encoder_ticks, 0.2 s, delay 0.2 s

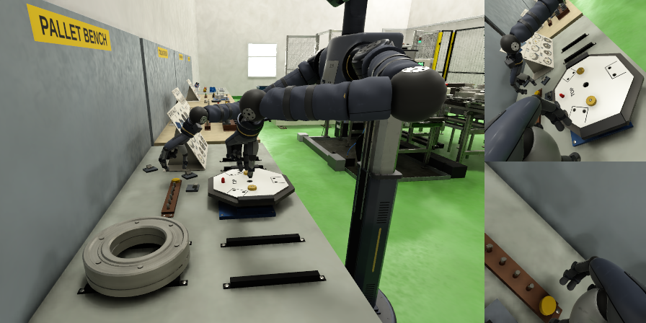R joints 55 13 -60 63 32 -58 34, 688 -58 76, 0 0 -100, 98 21 0, 50, tips 15 14 125, 24 79 125, 6 79 125, -10 41 66, -21 39 60. L joints 57 75 -68 112 106 -57 -49, 432 268 178, -1 0 -100, -25 97 0, 40, tips 15 -19 124, 24 -74 125, 6 -74 125, -10 -40 66, -21 -39 60. Torso joints 810. Base. Camera 496 1029 463, -6 -94 -32, -100 7 0
2675,2198,1364,2761,2409,1384,2431,50,15,14,125,24,79,125,6,79,125,-10,41,66,-21,39,60,2701,2901,1271,3325,3255,1399,1492,40,15,-19,124,24,-74,125,6,-74,125,-10,-40,66,-21,-39,60,810,0,0,2048

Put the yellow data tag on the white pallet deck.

2679,2190,1365,2741,2412,1393,2422,51,15,14,125,24,79,125,6,79,125,-10,41,66,-21,39,60,2690,2984,1280,3358,3188,1490,1682,40,15,-20,124,24,-74,125,7,-74,125,-10,-40,65,-21,-39,60,810,0,0,2048
